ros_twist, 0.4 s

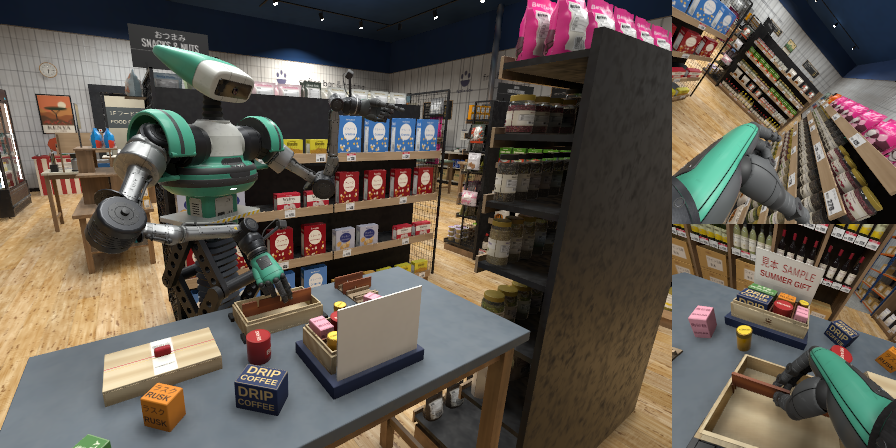R 356 -109 67, 22 28 -93, 81 -59 1, 0, tips 16 38 124, 24 51 126, 6 53 125, -10 43 56, -22 42 51. L 474 428 605, 99 1 -13, 2 -100 5, 72, tips 15 12 123, 15 -106 124, 6 -43 74, -10 -40 66, -21 -39 60. Base. Camera 892 -828 518, -45 85 -26, 88 47 1

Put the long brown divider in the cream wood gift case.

right_twist: {linear: {x: -0.001, y: 0.001, z: -0.022}, angular: {x: -0.01, y: 0.02, z: 0.02}}
right_gripper: {position: 0.001}
right_thumb: {thumb_x: 0.000, thumb_y: 0.000, thumb_z: 0.000}
right_index: {index_x: 0.000, index_y: 0.000, index_z: 0.000}
right_middle: {middle_x: 0.000, middle_y: 0.000, middle_z: 0.000}
right_ring: {ring_x: 0.000, ring_y: 0.000, ring_z: 0.000}
right_little: {little_x: 0.000, little_y: 0.000, little_z: 0.000}
left_twist: {linear: {x: 0.000, y: 0.000, z: 0.000}, angular: {x: 0.00, y: 0.00, z: 0.00}}
left_gripper: {position: 0.072}
left_thumb: {thumb_x: 0.000, thumb_y: 0.000, thumb_z: 0.000}
left_index: {index_x: 0.000, index_y: 0.000, index_z: 0.000}
left_middle: {middle_x: 0.000, middle_y: 0.000, middle_z: 0.000}
left_ring: {ring_x: 0.000, ring_y: 0.000, ring_z: 0.000}
left_little: {little_x: 0.000, little_y: 0.000, little_z: 0.000}
cmd_vel: {linear: {x: 0.000, y: 0.000}, angular: {z: 0.000}}
